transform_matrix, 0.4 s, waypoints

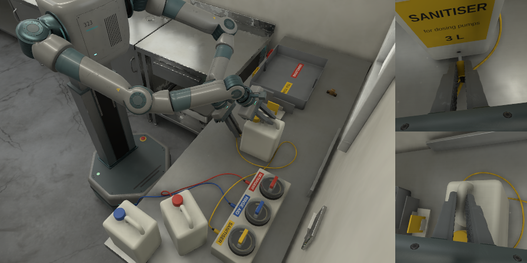R 806 256 1037, 45 50 -74, 14 -86 -50, 15. L 675 236 866, 58 10 -81, 16 -99 0, 12. Base. Camera 1110 -559 1899, -43 50 -75, 76 65 0
right matrix: 0.881 0.137 0.452 0.806 -0.122 -0.858 0.499 0.256 0.456 -0.495 -0.739 1.037; gripper: 0.015
left matrix: 0.797 0.165 0.581 0.675 0.133 -0.986 0.096 0.236 0.589 0.001 -0.808 0.866; gripper: 0.012
base: 0.000 0.000 0.000

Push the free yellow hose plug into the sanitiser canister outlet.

right matrix: 0.885 0.146 0.442 0.804 -0.106 -0.861 0.497 0.256 0.453 -0.487 -0.747 1.021; gripper: 0.000
left matrix: 0.798 0.166 0.580 0.684 0.135 -0.986 0.097 0.239 0.588 0.001 -0.809 0.866; gripper: 0.000
